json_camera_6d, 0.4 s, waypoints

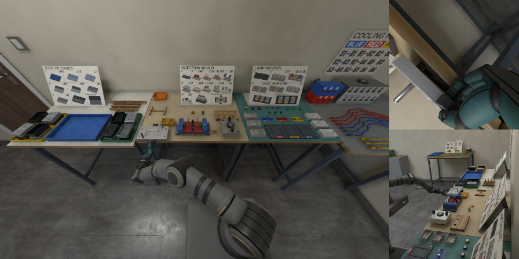R -269 75 807, 0 -98 19, -1 19 98, 17, tips 13 26 103, 20 55 105, 5 56 105. Base. Head 0 48. Camera 675, 0 -67 -74
{"arm": {"position": [-0.269, 0.075, 0.807], "rotation": [1.000, 0.005, 0.009, -0.010, 0.187, 0.982], "gripper": 0.017, "thumb": [0.013, 0.026, 0.103], "index": [0.020, 0.055, 0.105], "middle": [0.005, 0.056, 0.105]}, "base": [0.000, 0.000, 0.000], "head": [0.000, 0.837]}

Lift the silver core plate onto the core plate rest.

{"arm": {"position": [-0.268, 0.076, 0.808], "rotation": [1.000, -0.001, 0.002, -0.002, 0.187, 0.982], "gripper": 0.020, "thumb": [0.013, 0.025, 0.104], "index": [0.020, 0.056, 0.105], "middle": [0.005, 0.058, 0.105]}, "base": [0.000, 0.000, 0.000], "head": [0.002, 0.839]}
